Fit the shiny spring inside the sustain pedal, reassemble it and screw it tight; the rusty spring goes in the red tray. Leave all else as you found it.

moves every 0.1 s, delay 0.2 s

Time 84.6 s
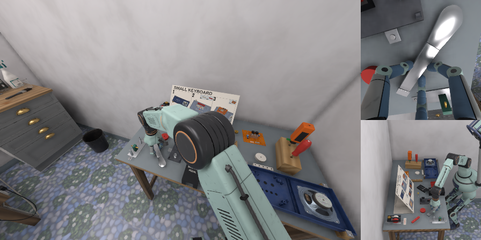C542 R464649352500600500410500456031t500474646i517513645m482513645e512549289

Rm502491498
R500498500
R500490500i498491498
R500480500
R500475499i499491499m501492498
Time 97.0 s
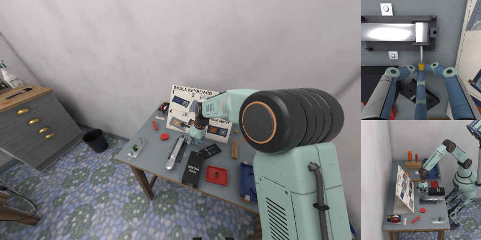C542 R519643358487599504576507565005t500487646i513509646m497502644e542532285

hold
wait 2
R495500502
R490500504
R487500504
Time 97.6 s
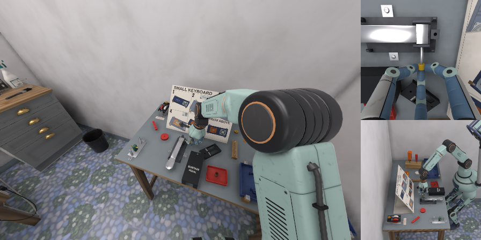C542 R519643358487599504576507565005t500487646i513509646m497502644e542533285

R487500504
R489500504
R491500503
R492500503t500506497i494492496
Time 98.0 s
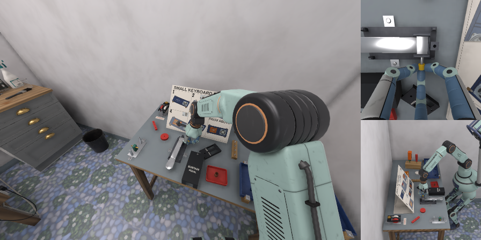C542 R514643360488599504576507565005t500487646i513509646m497502644e540534287

R493500502
R496500501m503499499
Rt500506497i493491496
Rt500507496i492490495m505497497
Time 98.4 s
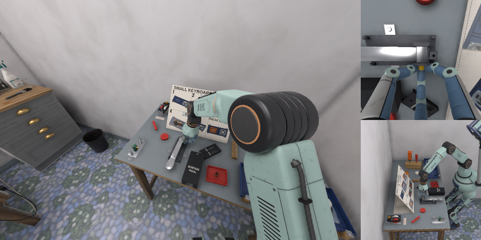C542 R511643362488599504576507565005t500487646i513509646m497503644e538535288

Rt500508496
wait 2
R499500500t500504498i496495497m503499498
R500500500t500499500i499500500m500500501
R501500500t500498500i502501500m498501500
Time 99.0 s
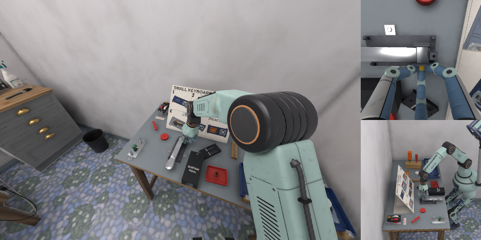C542 R510643362488599504576507565005t500488646i512509646m498502644e538536288

R502500499t500496500i504502500m496502500
Rt500493500i507503500m488507500
Rt500493500i507502500m487506501
Rt500496500i502499500m490505502
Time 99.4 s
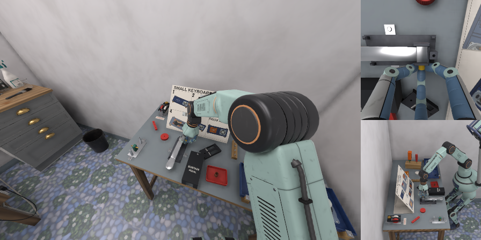C542 R511643361487599504576507565009t500485646i514511646m496503644e538535287

Rm494503502
hold
hold
R502498499i499498501
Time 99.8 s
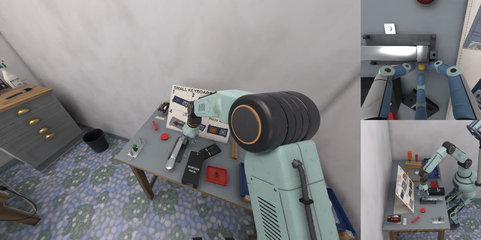C542 R511643361487599504576507565025t500479646i519512646m484510646e538535287

R504495499t500493501i506502501m493504501
R503487499t500491500i508504500m491505500
R501480498t500495500i505503500m495503500
R500481494501495500500t500487500i512507500m488507500
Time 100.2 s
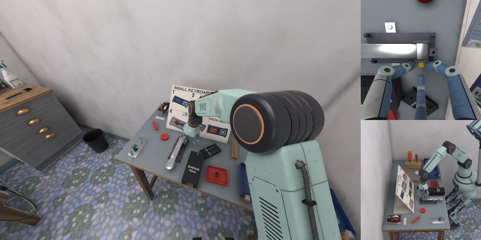C542 R512642361487599504576507565031t500476647i520511647m480512647e539534287

R500485490501490500500t500477500i520512500m479512500
R501491489501484499500t500467500i529517500m471517500
R501495489501478498500t500472500i527516500m472516500
R500498488501476498500t500481499
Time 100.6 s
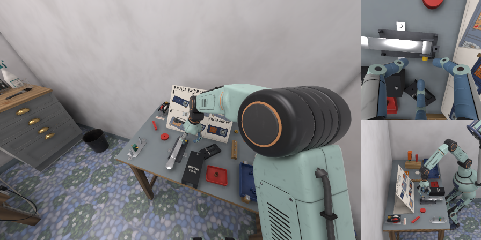C542 R512634358487599504569506572069t500456647i536521647m464521647e540530282

R500499487501476498500m491505499
R501499486501476498500t500496500i503502499
R501499486501476499500
R500499485501477499500
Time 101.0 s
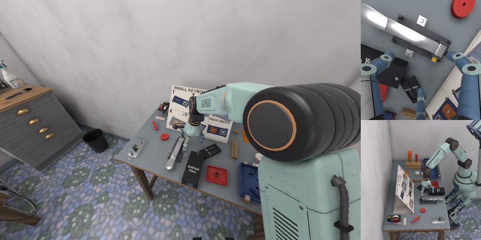C542 R513633352489599502538503592120t500432646i558534647m441534647e540528279

R500499485501477498500
R500499485501476498500
R500499485501476498500
R500500485501477498500
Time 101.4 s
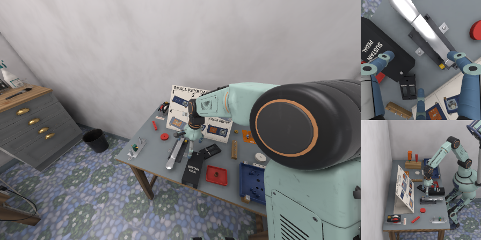C542 R513633346491600500503500600121t500431647i559534647m441535647e541525275

R500499486501477498500
R500499485501476499500
R500499485501476499500
R501499485501477498500
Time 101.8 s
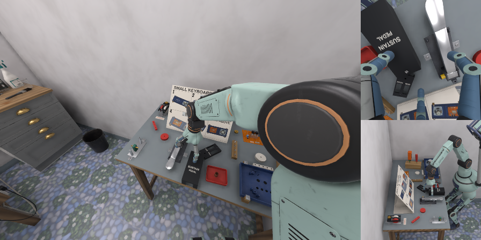C542 R513632339493600499467499594121t500431647i559534647m441535647e541522272

R501499485501477498500
R500499485501476498500
R500499485501477498500
R500499485501477498500
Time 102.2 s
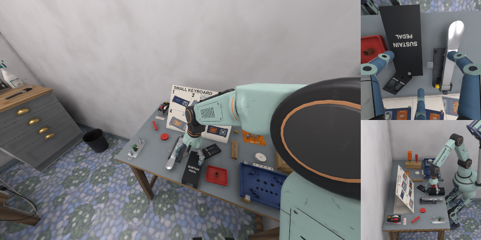C542 R513632332496600499435498576121t500431647i559534647m441535647e542520267

R500499485501477498500
R500499485501476499500
R500499486501478499500
R501500491500486499500
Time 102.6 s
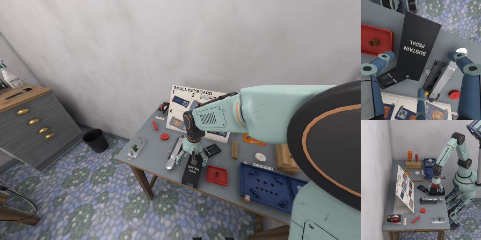C542 R513631326499600500412499548121t500431647i559534647m441535647e542517262

hold
hold
hold
hold
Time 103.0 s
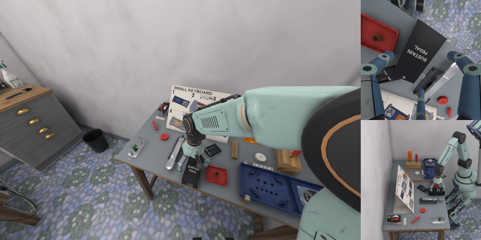C542 R513631323500600500405500532121t500431647i559534647m441535647e543516260

R500514500t500501500m501499500
R499527500499500499500
R499526501
R500519501
R501516499
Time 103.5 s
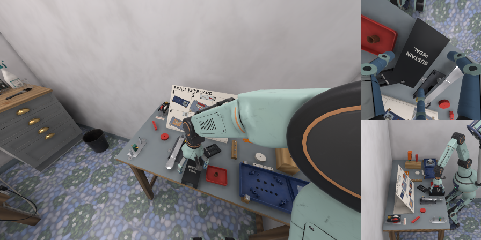C542 R513637323500600499405501532120t500432647i559534647m441534647e541518264

R500514500
R500509500
R500503500
hold
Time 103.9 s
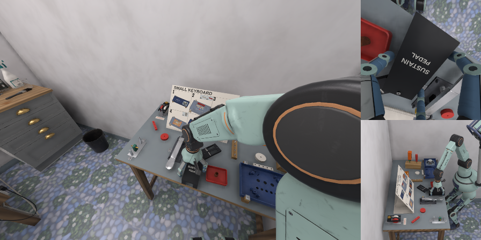C542 R513645323501600499405501532120t500432647i559534647m441534647e539521268

Rt500506500i495497500m505497500
Rt500512500i490494500m510494500
Ri490494500m510494500
Rt500503500i490494500m510494500
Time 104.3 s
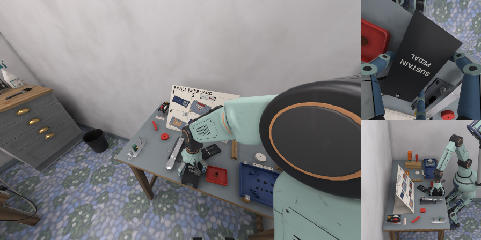C542 R513646323501600499405501532114t500435647i557533647m444532647e539521268

Rt500493500i490494500m499500500
Ri490493500
Rt500502500i499499500m503498500
Rt500510501i494496500m513493500
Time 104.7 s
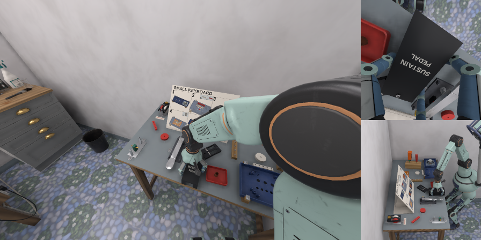C542 R513646323501600499405501532100t500436647i546527647m451529647e539521268

Rt500516500i488493498m520489498
Rt500514500i484490498m517489498
Rt500520499i482487496m516487497
Rt500520499i486486497m512487498
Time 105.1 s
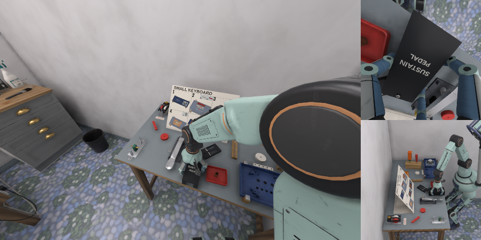C542 R513646323501600499405501532089t500439647i540526646m460527646e539521268

Ri489486497
Ri490485497m510486497
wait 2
R500488500i491484497m509485498
R500476500
R500471499
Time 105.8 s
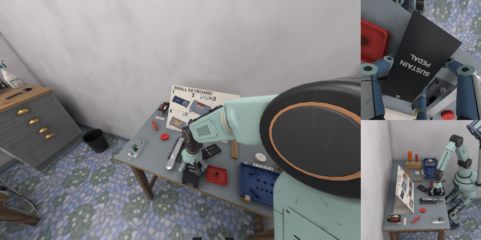C542 R513646323501600499405501532085t500439646i536525646m462526646e539521268

R499471501
R495471508i491484497m508486498
R490473517
R482481530i492484497m507486498
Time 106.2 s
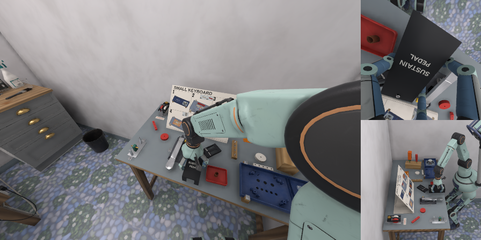C542 R513634323501600499405501532085t500439646i537525646m462526646e542517262

R476489540
R474497544m506486498
R475503543
R475510542
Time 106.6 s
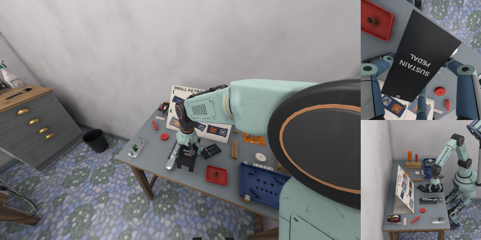C542 R506625335501600499405501532085t500439646i537524646m462526646e538520267

R476516539501501500500i492483497m505485498
R485512524
hold
hold
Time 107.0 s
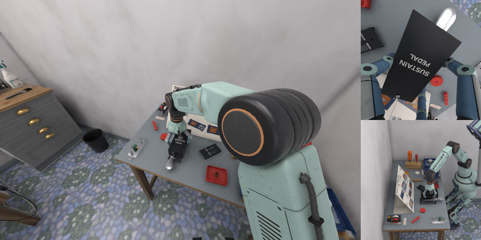C542 R495629353501600498406502533085t500438646i537524646m461526646e530533282

R501500499i493484497m504485498
hold
hold
hold
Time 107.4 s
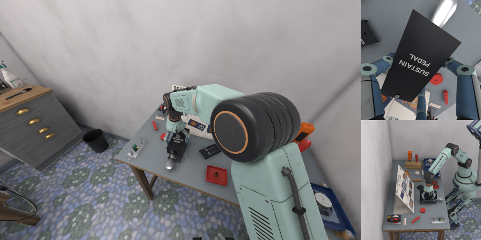C542 R494630355501600499406501533085t500438646i537524646m461525646e529534284

R499507500499501501500
R498516501
R499522501
R500522500
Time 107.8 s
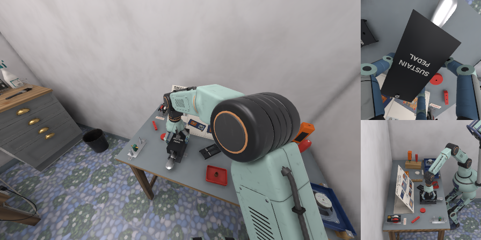C542 R494631356500600499406501534085t500438646i536524646m461525646e529535285

R500517500
R500511499
hold
R500501500
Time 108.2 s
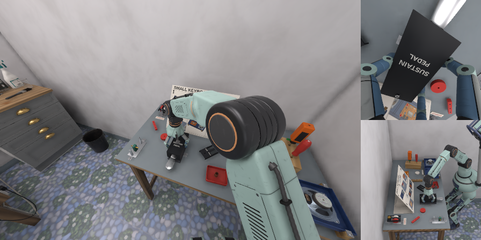C542 R493640356500600498406501534085t500438646i536524646m461525646e528538287

hold
hold
R500499500
hold
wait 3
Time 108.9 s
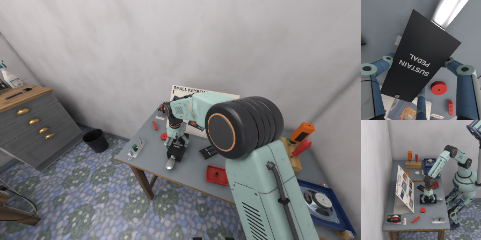C542 R493642356500600498406501534085t500438646i536524646m461525646e527539288

R500500500499501500500
R500501500
R501502500
R501503500
R500502500
hold
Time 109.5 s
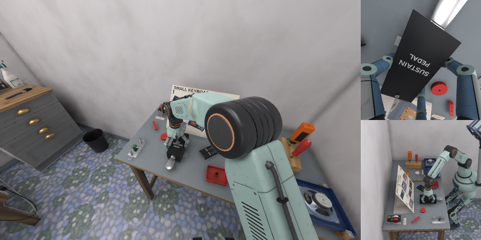C542 R494642356500600497406501535085t500438646i536524646m461525646e527539288

R500501500
hold
hold
hold
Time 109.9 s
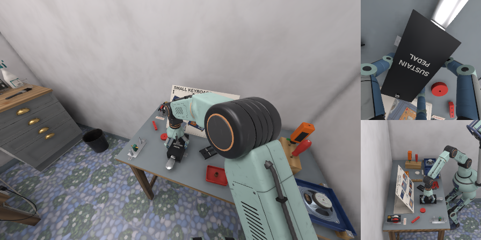C542 R494643356500600497406501535085t500438646i536524646m461525646e527539288

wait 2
R500500499502500500500
R500501499
R500501499502499501500
R500502499502499501500
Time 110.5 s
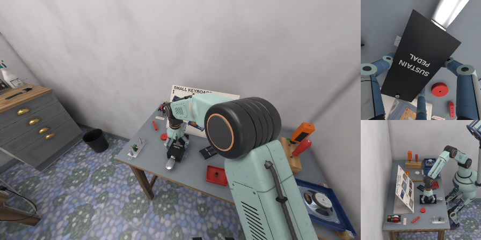C542 R494643355500600498406501535085t500438646i536524646m461525646e527539288

R500502500
R500502500
hold
hold
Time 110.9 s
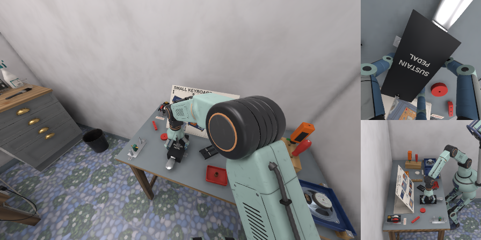C542 R494644355499600501406499534085t500438646i536524646m461524646e528538287

hold
Rt501511500i495494499m503495499
Rt500499500i500500501m501500500
Rt500498500i502501500m498501500
Rt500496500i504501500m496501500
Rt500492500i516507500m486506500
Rt500488500i525511499m478510499
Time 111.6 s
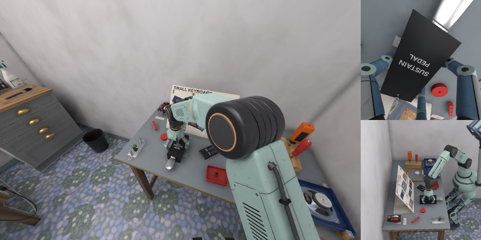C542 R494644355499600501406499534089t500435646i537525647m460526647e528538287

Rt500494501i518508500m485507500
Rt500503501i509503500m493503500
Rt500508500i501500500
Rt500506500
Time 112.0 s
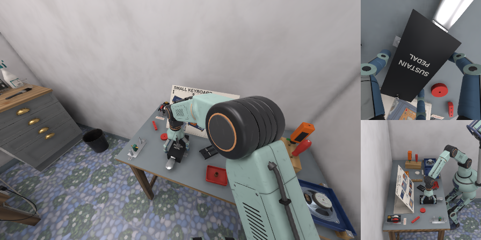C542 R494644355499600501406499534124t500425646i558535647m441534647e528538287

Ri499499500
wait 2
R500485500
R502470500t500505500i495497500m505497500
R510467500499500499500t500511500i490494500m510494500
R520470501499500497500i490494500
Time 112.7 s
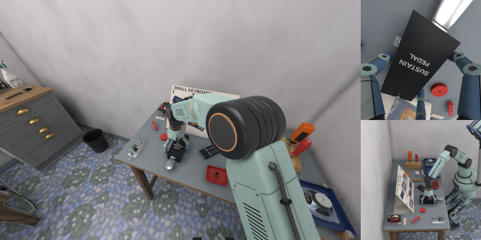C542 R494642355499600501406499534119t500432647i558534647m441534647e528537286

R533472503498500495500t500508500i490494500m510494500
R545473504498500493500t500505500i490494500m510494500
R556475505498499493500t500505500i491495500m510495500
R564477505497499492500t500506500i496498500m504498500
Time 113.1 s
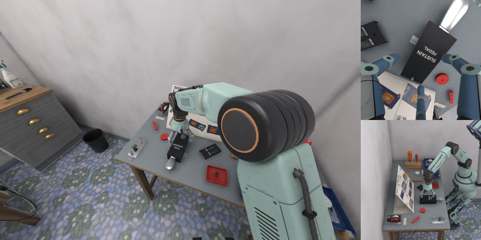C542 R503628356503600499406503534096t500443647i548527647m451528647e533532282

R562484505497499492500t500507500i497498500m503498500
R558490505498499493500t500497500i498499500m502499500
R551494504498500494500t500502500i492496499m508495499
R546496503498500494500t500505500i499500500m501499500
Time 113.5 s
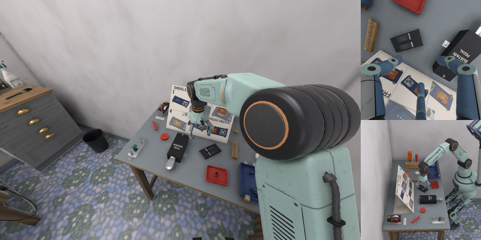C542 R529618358513599496406514532080t500450647i540523647m459524647e541529280

R545498504498499493500i495497499m505497499
R547499504498499493500t500504500i503501500m497502500
R550499505499500494500i503501500
R553499505499500494500
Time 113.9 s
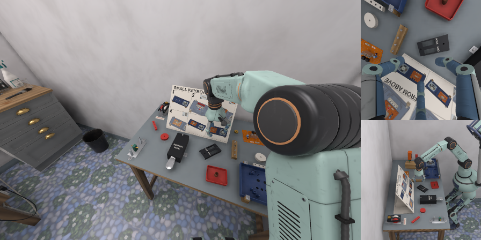C542 R551616359522597493408523531071t500454647i536521646m463521646e546529281

R553500504498499494500
R553501504498499494500
R553501505498499494500
R552501504499499493500
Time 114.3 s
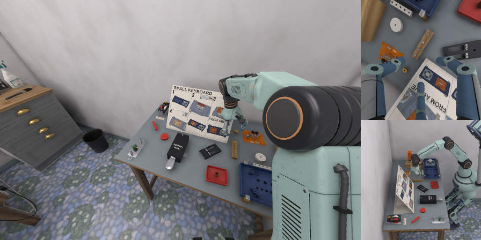C542 R573616361530595491410531530074t500455647i539522646m461522646e553531284

R551502504499499493500
R550503504498500494500
R552504504498500493500
R555504505498499493500
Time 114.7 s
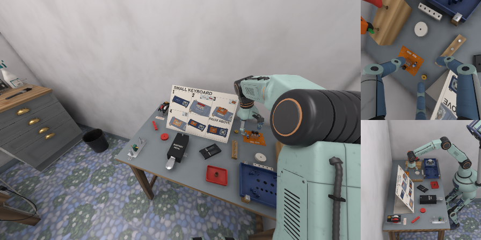C542 R597616362538592489412540527074t500455647i539522646m461523646e560534287

R558505505498499492500
R562507505498499491500
R560508505498499491500
R554507504498499492500
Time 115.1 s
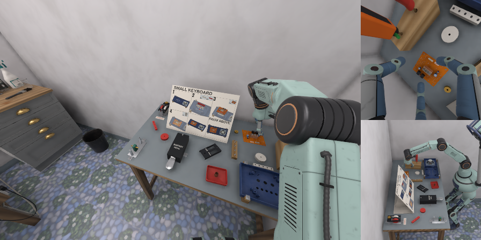C542 R622618364547587485417549525074t500455647i539522646m461523646e568542293

R532505503499499495500
R510502501
R500499500
hold
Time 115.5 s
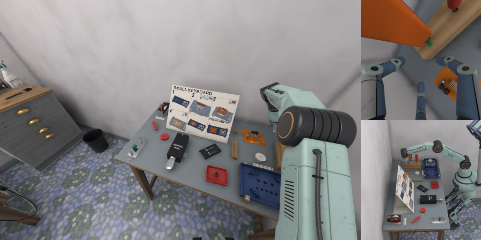C542 R643621366555582483422558523074t500455647i539522646m461523646e577551297

hold
hold
hold
hold
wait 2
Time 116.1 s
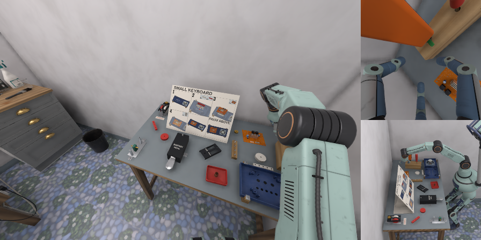C542 R644621366556581484422558523074t500455647i539522646m461523646e577551297

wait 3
R507502492
R514504485
R515502486
R512501492
R510500495
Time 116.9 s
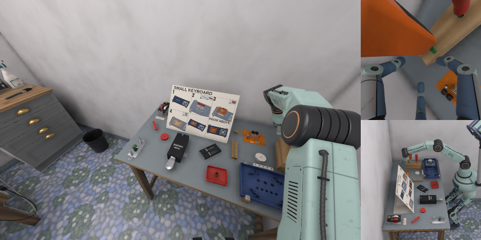C542 R648622362556581484422558523074t500455647i539522646m461523646e578549296

R509500496
R506500496
hold
R500500500500500499500
